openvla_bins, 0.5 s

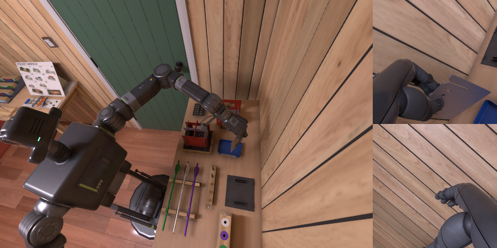R -122 365 429, 46 -83 31, 80 23 -56, 96, tips 15 -12 123, 21 106 124, 4 106 125, -13 107 122, -28 104 102. L 250 53 830, 41 41 81, -68 -45 57, 0, tips 15 -39 124, 24 -52 126, 7 -52 125, -10 -43 56, -22 -42 50. Base. Camera 981, -17 -54 -82

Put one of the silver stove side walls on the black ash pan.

128 128 128 128 128 128 255 128 128 128 128 128 128 128 128 128 128 128 128 128 128 128 132 202 113 147 189 218 0 128 128 128 128 128 128 128 128 128 128 128 128 128 128 128 128 128 128
